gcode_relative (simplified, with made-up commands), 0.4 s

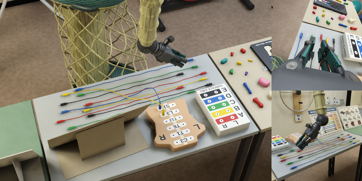R 583 -178 100, 54 54 -65, 71 -70 1, 20. Camera 1133 -1498 1464, -35 57 -74, 86 50 -2

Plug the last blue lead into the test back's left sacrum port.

G91 G1 X-19.4 Y72.2 Z-28.3 A11.9 B-11.5 C2.4 S20.1
